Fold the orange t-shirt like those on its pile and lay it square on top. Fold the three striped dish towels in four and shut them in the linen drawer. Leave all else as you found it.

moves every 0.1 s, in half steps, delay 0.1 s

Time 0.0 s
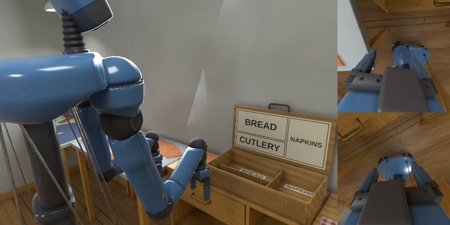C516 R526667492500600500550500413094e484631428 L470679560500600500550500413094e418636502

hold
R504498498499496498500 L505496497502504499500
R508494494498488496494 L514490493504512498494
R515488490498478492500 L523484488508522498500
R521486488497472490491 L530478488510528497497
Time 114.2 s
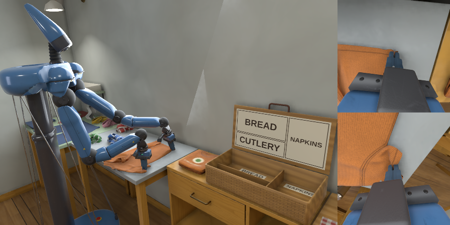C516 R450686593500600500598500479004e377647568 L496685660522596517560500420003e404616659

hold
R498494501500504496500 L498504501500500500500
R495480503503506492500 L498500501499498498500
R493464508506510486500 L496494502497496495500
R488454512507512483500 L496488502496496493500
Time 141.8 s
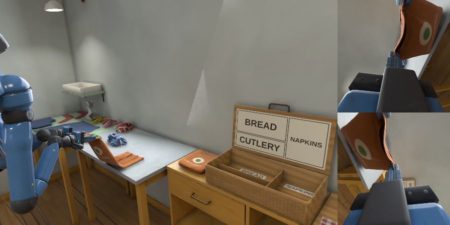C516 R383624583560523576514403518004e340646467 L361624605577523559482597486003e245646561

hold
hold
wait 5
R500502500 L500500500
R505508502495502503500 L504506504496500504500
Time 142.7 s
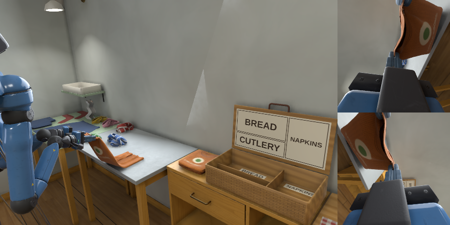C516 R383624583560523576514403518004e340646467 L361624605577523559482597486003e244646561

R510514506488502508500 L511516508492498511500
R516522510485502514500 L516524510487498515500
R520530513481502516500 L518530513484498521500
R521532514478502518500 L519530515482498522500
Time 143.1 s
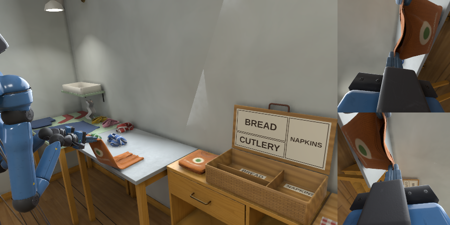C516 R385627584560532574520405525004e340647472 L363627606575532558475595480003e250647562

R521532514478502518500 L521530514482498522500
R520530513478502518500 L520532513482498522500
R520530513479502517500 L517530512484498521500
R516522510485502514500 L514522511488498517500
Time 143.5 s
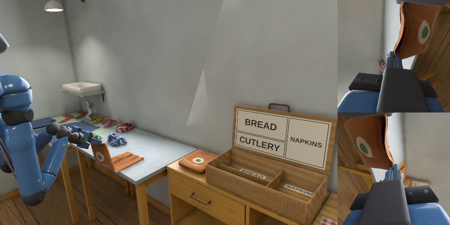C516 R390635588554554565534416541004e342649487 L368635610566554553459584466003e266649564

R510514506487502511500 L510514506490500512500
R503506501 L504506503495500507500
hold
hold
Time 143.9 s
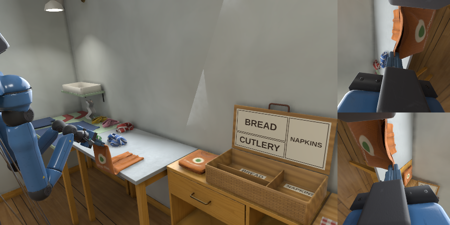C516 R392638589551562560540421547004e343649491 L370638612561562550452579461003e271648565

hold
L500500500
R501500502
B501500500
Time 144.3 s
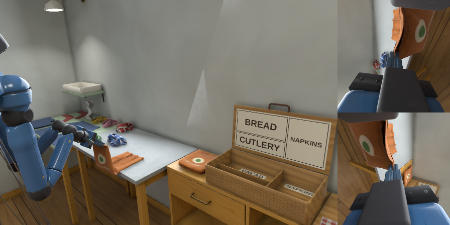C516 R392638589551561560540421547004e343649491 L370638611561562550452579461003e271648565

B506500500
B513500500
B520500500
B526500500
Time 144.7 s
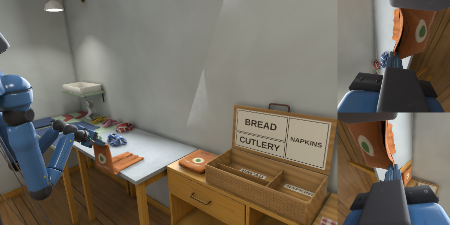C516 R394638591552561560540421547004e347649495 L372638614561561550452579461003e275648569

B531500500
B535500500
B536500500
B536500500
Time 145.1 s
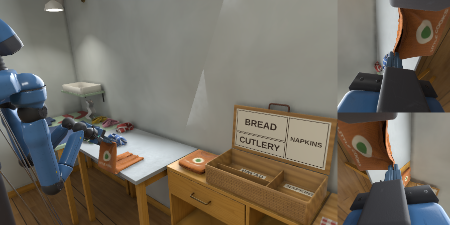C516 R405638602551561560540421547004e358649506 L382638624561562550452579461003e285648580

B534499500
B532499499
B527500499
B521500500
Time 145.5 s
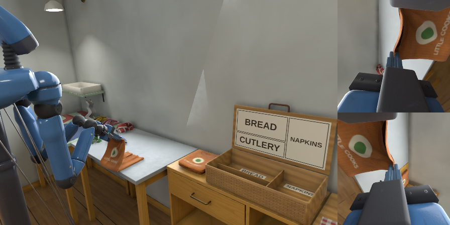C516 R414638611551562560540421547004e366649514 L392638634561562550452579461003e294648588

B514500500
B507500500
hold
hold
